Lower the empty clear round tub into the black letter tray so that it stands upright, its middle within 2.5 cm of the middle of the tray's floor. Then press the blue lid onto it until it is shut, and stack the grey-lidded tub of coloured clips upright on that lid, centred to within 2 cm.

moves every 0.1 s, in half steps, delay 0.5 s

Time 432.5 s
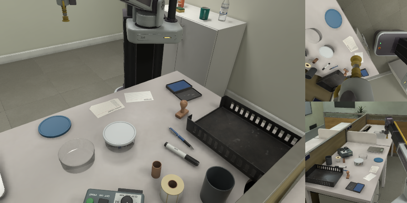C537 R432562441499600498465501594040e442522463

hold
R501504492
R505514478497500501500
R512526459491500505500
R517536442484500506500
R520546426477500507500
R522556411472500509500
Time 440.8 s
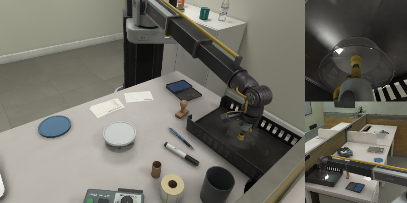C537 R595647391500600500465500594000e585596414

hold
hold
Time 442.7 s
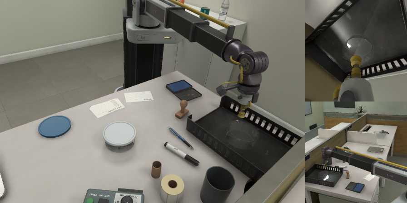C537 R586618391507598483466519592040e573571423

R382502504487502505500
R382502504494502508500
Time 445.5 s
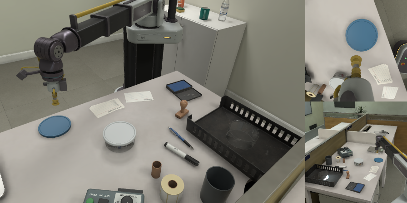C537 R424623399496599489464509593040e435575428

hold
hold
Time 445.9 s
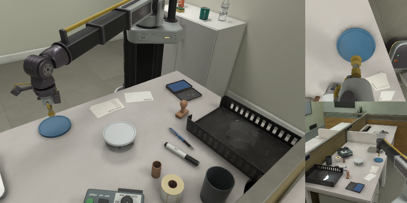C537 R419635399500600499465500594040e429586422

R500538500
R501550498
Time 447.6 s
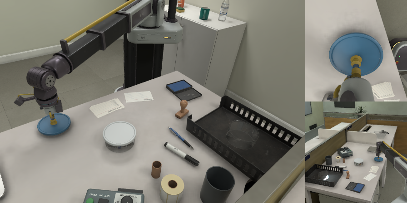C537 R419643399500600500465500594000e429594422

R597446498496500498500
R609466497497500497500
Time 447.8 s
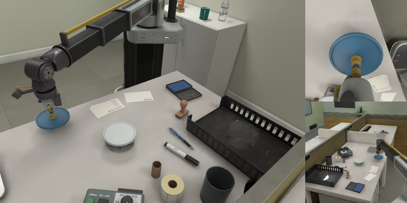C537 R420635399500600499465501594000e429587422

R615482497495500496500
R615494497495500498500
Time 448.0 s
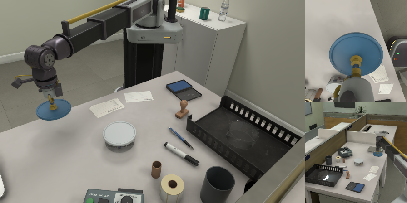C537 R424624399501600497465503594000e432578423

R615500497495500498500
R616500495
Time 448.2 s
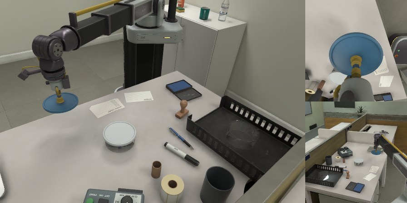C537 R433617398501600496465504593000e438571424

R618500496496500498500
R620500497495500498500
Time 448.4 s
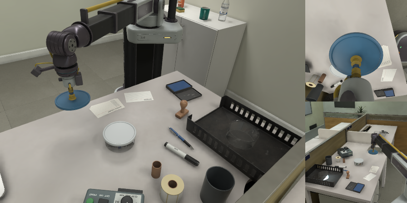C537 R444614398502600495465506593000e448567424

R617500498
R615500497497500497500
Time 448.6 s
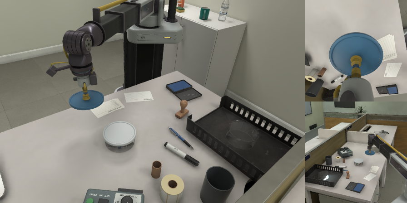C537 R456613398503600493465508593000e458567425

R615500497
R615500497
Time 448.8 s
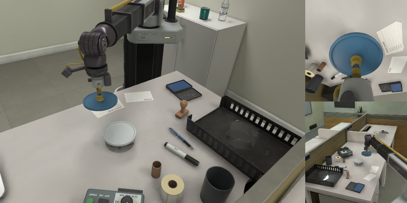C537 R465613397503600492465509593000e468567426

R618500496
R618500496
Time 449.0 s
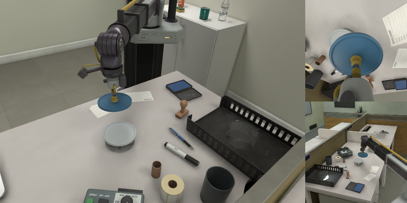C537 R477613397504599490465510593000e479567426

R615500497
R617500498
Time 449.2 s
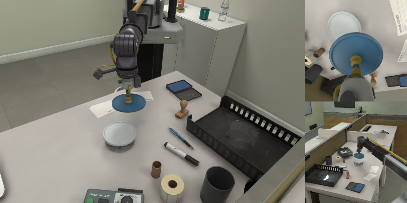C537 R489613396505599489465512593000e489567426

R617500498
R618500496
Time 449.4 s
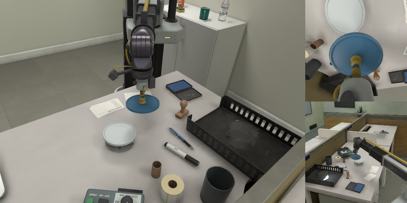C537 R501613396505599489465512593000e499567426

R616500495
R616500495
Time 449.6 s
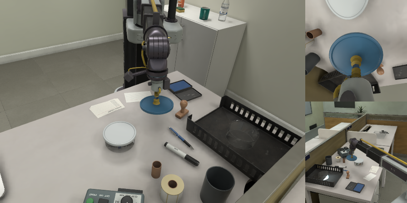C537 R513613396505599489465512593000e510567426

R615500497
R615500497
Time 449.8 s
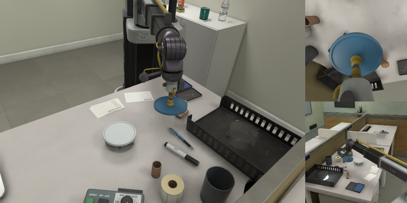C537 R528613395505599489465512593000e520567425

R617502498
R615506497
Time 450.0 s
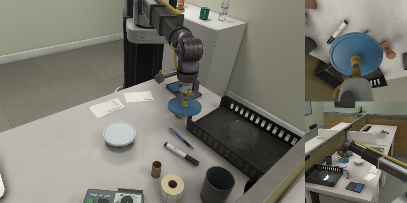C537 R537613395505599489465512593000e531567425

R611514497
R609520497
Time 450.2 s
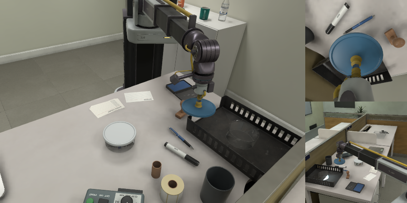C537 R552613394505599489465512593000e542567424

R591530497
R569536498
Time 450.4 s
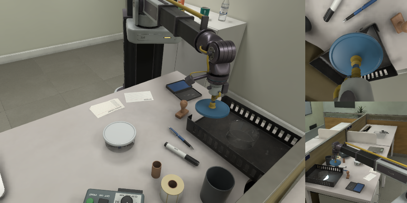C537 R565613394505599489465512593000e552567423

R540538498
R520530500
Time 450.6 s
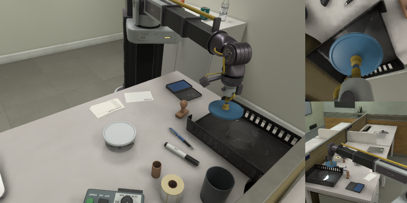C537 R576614394505599489465512593000e563567423

R504518500
hold
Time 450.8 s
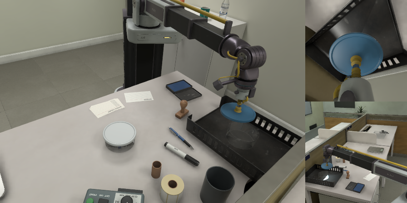C537 R584616393505599489465512593000e573569422

hold
hold
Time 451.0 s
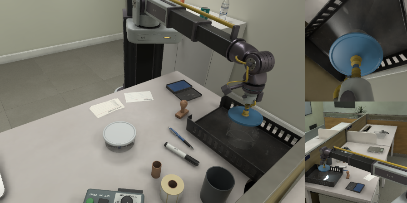C537 R592619393505599489465512593000e580572421

R500514500
R500530500
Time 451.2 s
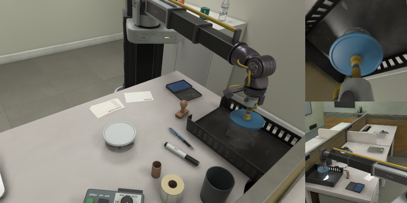C537 R595623393505599489465512593000e582575421

R500540500
R500538500
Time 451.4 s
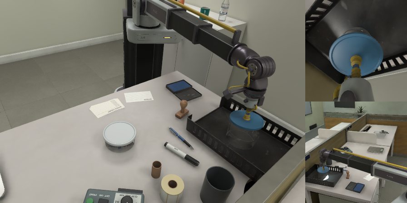C537 R595624393505599489465512593000e582576421

R500528500
R501520498
R502510496
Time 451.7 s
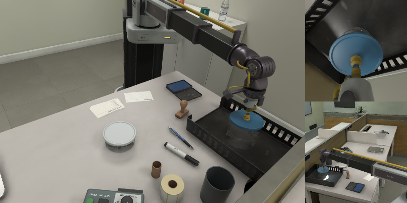C537 R595625393505599489465512593000e582577421

R503504493
R503502493
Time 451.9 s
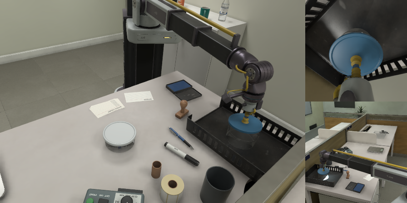C537 R595629393505599489465512593000e582580421

R503500493
R503500493
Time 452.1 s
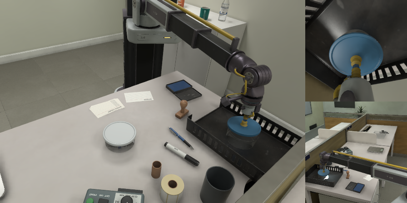C537 R595632393505599489465512593000e582583421

R503500493502500501500
R502504495507500503500
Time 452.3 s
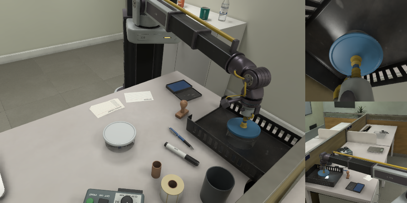C537 R595633393505599489465512593000e582584421

R502506495513500506500
R502508495515500507500
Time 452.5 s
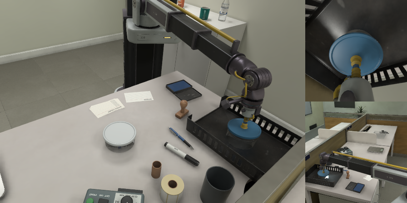C537 R595633392505599489465512593000e582585420

R502508496513500506500
R501508498509500504500
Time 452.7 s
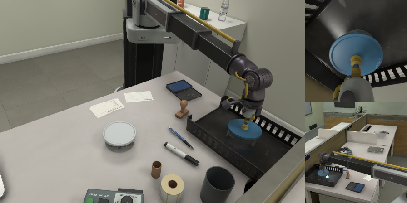C537 R595633391505599489465512593000e583585419

R500508500
hold
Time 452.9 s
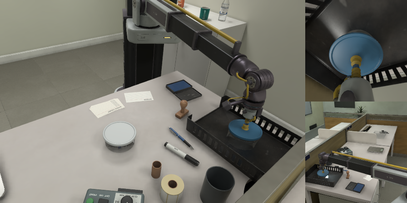C537 R596634390504599491465510593000e583585418

hold
R500510500
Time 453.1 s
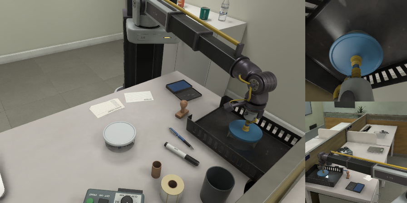C537 R596634390503600495465506593000e585585414

R500518500
R500526500
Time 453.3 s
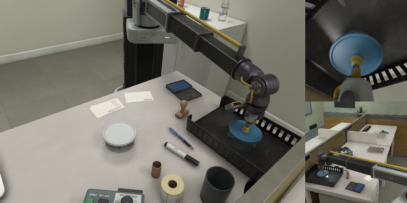C537 R596635390500600500465500594000e586586413

R500534500
R500536500
R500534500
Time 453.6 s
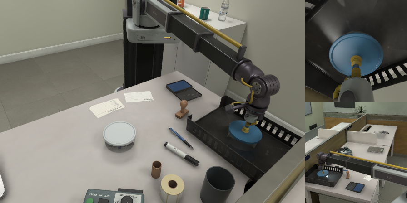C537 R596636390500600500465500594000e586586412

hold
hold
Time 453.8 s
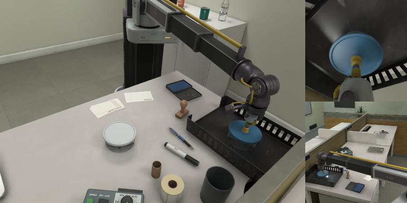C537 R596636390500600500465500594000e586587412

R500534500
R500538500
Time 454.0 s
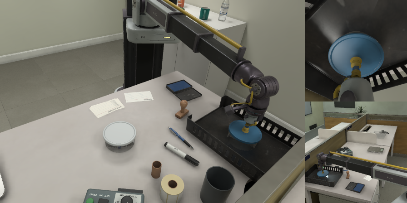C537 R596637390500600500465500594000e586588412

R501542498
R501544498
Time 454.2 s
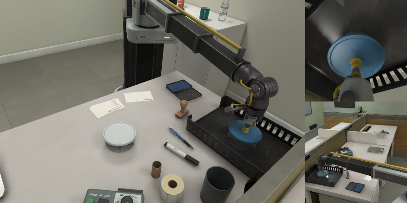C537 R596638390500600500465500594000e586589412

R500544500
hold
hold
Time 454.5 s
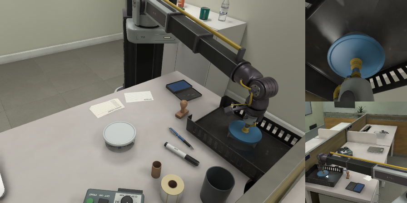C537 R596638390500600500465500594000e586589412

R500524500
R500506500
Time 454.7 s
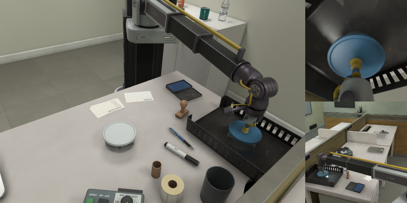C537 R596638390500600500465501594000e586589412

R500494500
R500484500
R500482500
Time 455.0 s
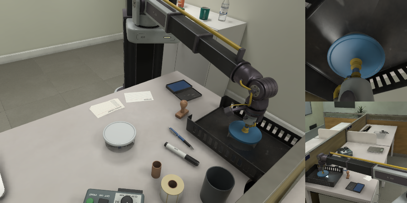C537 R596638390500600499465501594000e586589412

hold
hold
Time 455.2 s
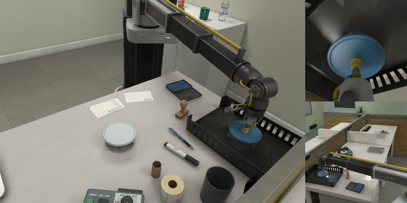C537 R596638390500600500465500594000e586589412

hold
R500506500
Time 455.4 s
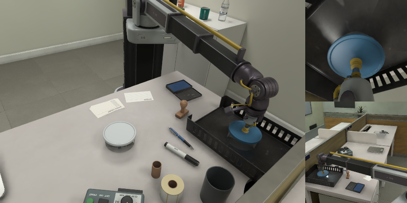C537 R596637390500600500465500594000e586588412

R500512500
R500514500
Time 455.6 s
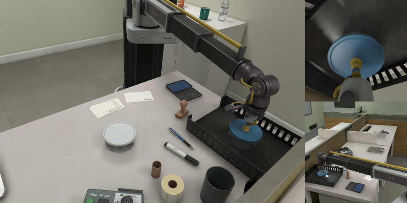C537 R596636390500600500465500594000e586586412

R500510500
hold
hold
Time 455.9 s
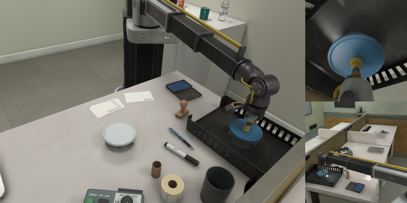C537 R596636390500600500465500594000e586586412

R500502500500500500530
hold
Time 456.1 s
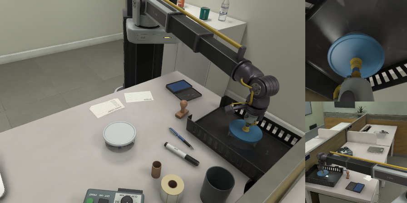C537 R596637390500600500465500594000e586587412

hold
hold
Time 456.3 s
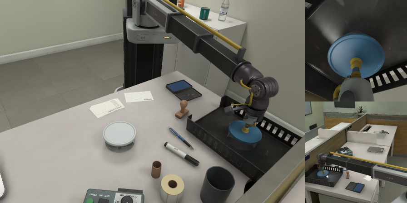C537 R596638390500600500465500594000e586588412

hold
hold
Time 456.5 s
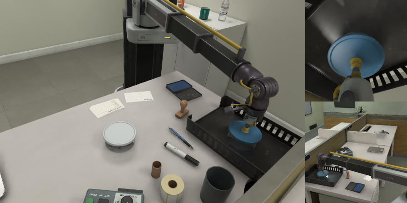C537 R596638390500600500465500594000e586588412

hold
hold
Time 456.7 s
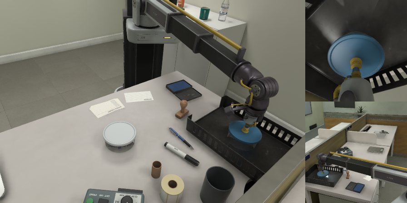C537 R596638390500600500465500594040e586588412

R500490500
R498472499498500499500
R494448499493500497500
R485432500487500494500
R463422499479500493500
